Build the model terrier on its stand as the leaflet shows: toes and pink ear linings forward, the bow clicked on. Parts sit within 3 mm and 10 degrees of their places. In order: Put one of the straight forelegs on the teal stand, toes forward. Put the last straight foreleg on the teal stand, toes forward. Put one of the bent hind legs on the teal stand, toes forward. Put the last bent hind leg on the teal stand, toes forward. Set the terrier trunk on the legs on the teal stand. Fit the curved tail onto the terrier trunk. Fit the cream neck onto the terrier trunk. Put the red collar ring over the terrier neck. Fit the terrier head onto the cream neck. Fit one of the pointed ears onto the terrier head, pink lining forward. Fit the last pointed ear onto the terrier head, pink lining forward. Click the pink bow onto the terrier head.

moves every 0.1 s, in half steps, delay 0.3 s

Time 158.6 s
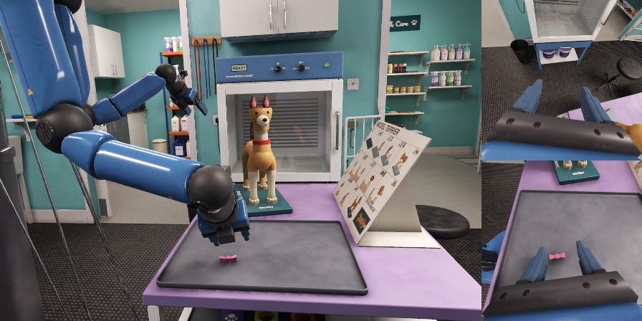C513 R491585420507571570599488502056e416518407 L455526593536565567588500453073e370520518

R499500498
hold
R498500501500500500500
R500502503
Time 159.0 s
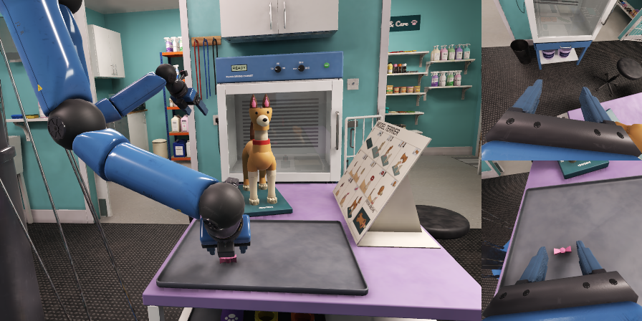C513 R489590418498569572600500503056e423516404 L455526593536564568588500453073e370520518

R499516508
R500528516
R498530517
R499522511
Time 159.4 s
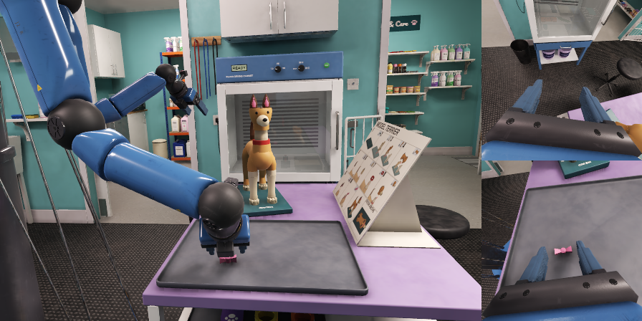C513 R489590419498569572600500503056e423516404 L455526593536564568588500453073e370520518

R499510506
hold
R500500500
R500500500500500500460
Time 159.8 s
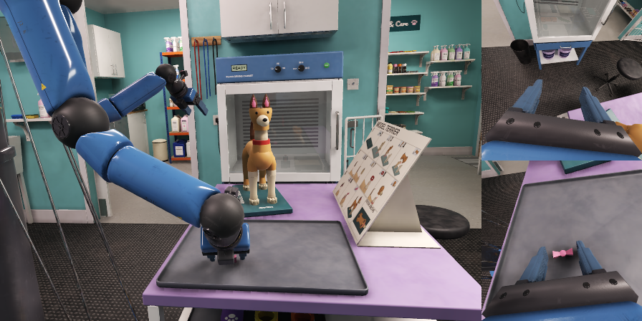C513 R489596422498569572600500503056e425516404 L455526593536565568588500453073e370520518

R500500500500500500460
R500500500500500500460
R500500500500500500460
R500500500500500500462
hold
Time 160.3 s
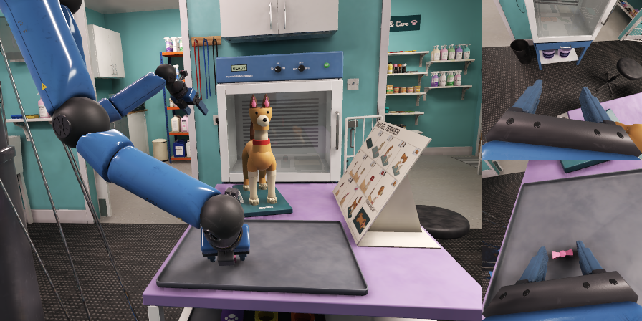C513 R489596422498569572600500503043e425516404 L455526593536564568588500453073e370520518

hold
hold
R500474500
R503444503
R504422517
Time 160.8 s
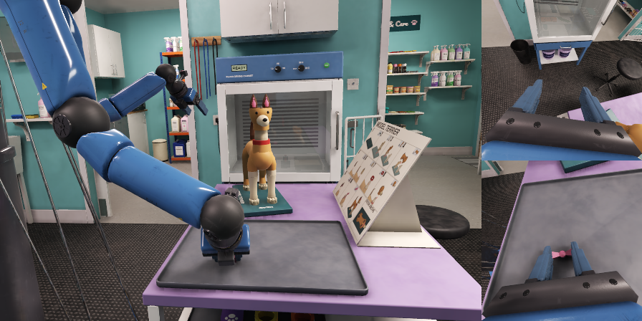C513 R489596422498569572600500503037e425516404 L455526593536564568588500453073e370520518

R509410534
R513406548
R517408556501498502500
R519412562501496502500
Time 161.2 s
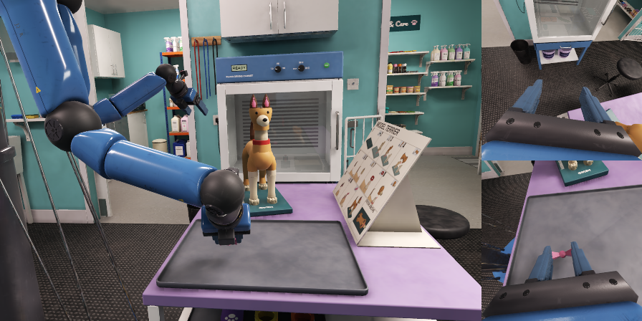C513 R490583424498570572600500503037e420517406 L455526593536564568588500453073e370520518

R521414565
R521416568503498500500
R522420569502498499500
R521422571502498499500
